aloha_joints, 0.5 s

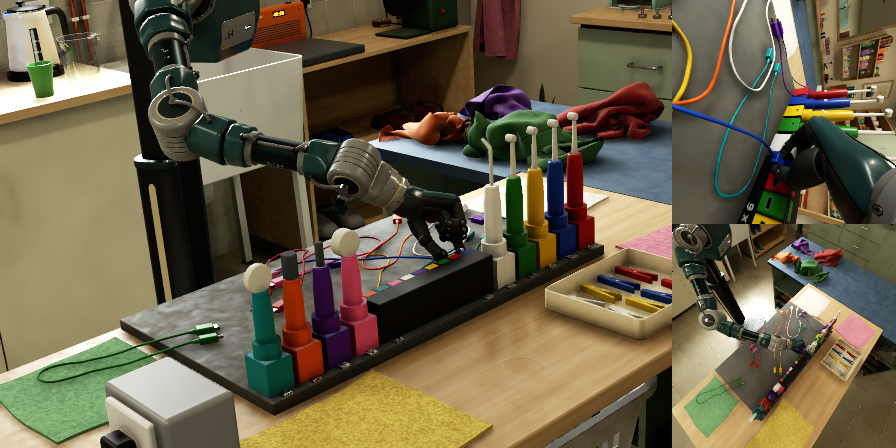R joints 41 47 -42 60 92 -38 -94, 687 -359 63, 55 -24 -80, 42 91 2, 4, tips 15 32 124, 16 58 125, 7 45 62, -10 43 56, -22 42 51. Torso joints 779. Base. Camera 1228 -1849 710, -42 84 -34, 90 42 -8
[0.716, 0.818, -0.733, 1.051, 1.609, -0.657, -1.648, 0.05, 0.015, 0.032, 0.124, 0.016, 0.058, 0.125, 0.007, 0.045, 0.062, -0.010, 0.043, 0.056, -0.022, 0.042, 0.051, 0.779, 0.000, 0.000, 0.000]

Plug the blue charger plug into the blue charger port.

[0.715, 0.819, -0.732, 1.053, 1.607, -0.652, -1.648, 0.13, 0.016, 0.025, 0.125, 0.016, 0.066, 0.126, 0.007, 0.045, 0.064, -0.010, 0.042, 0.057, -0.022, 0.041, 0.052, 0.779, 0.000, 0.000, 0.000]
